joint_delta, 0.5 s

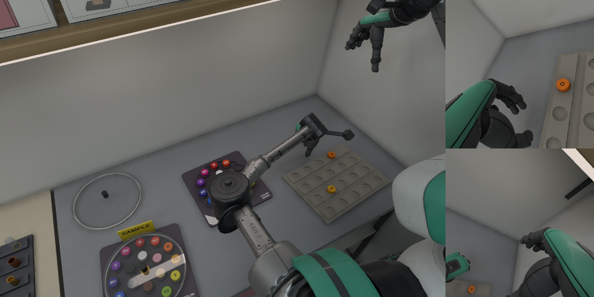R joints 104 22 -42 80 51 -114 36, 570 -133 424, 0 0 -100, 100 0 0, 96, tips 15 -12 123, 21 106 124, 4 106 125, -13 107 122, -28 104 102. L joints 88 19 -85 84 56 -62 42, 584 -58 70, 0 1 -100, -88 48 1, 34, tips 15 -22 124, 24 -71 125, 6 -71 125, -10 -41 66, -21 -39 59. Torso joints 225. Base. Camera -14 377 821, 66 -14 -73, -24 -97 -3

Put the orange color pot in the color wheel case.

R498500500501500501500500 L495343472388443483602501t500500500i500500500m500501500r500500500l500500500
